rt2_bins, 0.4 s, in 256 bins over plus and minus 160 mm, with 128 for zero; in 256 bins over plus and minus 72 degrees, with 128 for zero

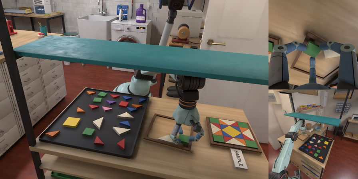R 524 -403 32, 5 2 -100, -92 -39 -6, 40, tips 0 -28 132, 25 12 133, -26 12 132. Base. Camera 776 -973 547, -59 66 -47, 73 69 4

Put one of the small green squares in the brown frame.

0 128 128 121 128 128 128 210 128 128 128 128 128 128 128 128 128 128 128 128
